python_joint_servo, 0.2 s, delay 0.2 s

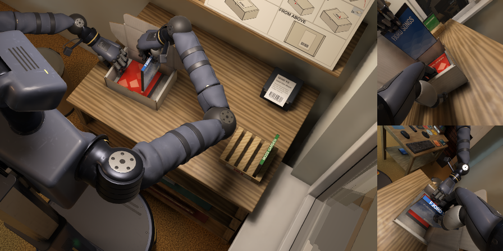R joints 68 23 -69 85 93 -75 -48, 513 -1 993, 3 -4 -100, -22 97 -4, 6, tips 16 35 124, 21 57 125, 3 55 125, -12 53 122, -28 53 109. L joints 55 47 -86 81 125 -43 -84, 494 157 818, 1 -21 -98, -8 97 -21, 24, tips 15 -28 124, 20 -66 125, 4 -66 126, -12 -66 121, -28 -69 109. Torso joints 760. Base. Camera -125 -498 2228, 37 19 -91, 52 -85 3
right.servo_j([1.184, 0.407, -1.205, 1.491, 1.623, -1.304, -0.834])
right.gripper.move(0.006)
right.move_thumb(0.016, 0.035, 0.124)
right.move_index(0.021, 0.057, 0.125)
right.move_middle(0.003, 0.055, 0.125)
right.move_ring(-0.012, 0.053, 0.122)
right.move_little(-0.028, 0.053, 0.109)
left.servo_j([0.959, 0.828, -1.505, 1.411, 2.183, -0.746, -1.459])
left.gripper.move(0.024)
left.move_thumb(0.015, -0.028, 0.124)
left.move_index(0.020, -0.066, 0.125)
left.move_middle(0.004, -0.066, 0.126)
left.move_ring(-0.012, -0.066, 0.121)
left.move_little(-0.028, -0.069, 0.109)
torso.move(0.760)
base.move(0.000, 0.000, 0.000)

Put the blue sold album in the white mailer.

right.servo_j([1.092, 0.258, -1.205, 1.347, 1.590, -1.156, -0.909])
right.gripper.move(0.000)
right.move_thumb(0.015, 0.050, 0.119)
right.move_index(0.020, 0.048, 0.122)
right.move_middle(0.004, 0.051, 0.123)
right.move_ring(-0.012, 0.051, 0.121)
left.move_index(0.021, -0.066, 0.125)
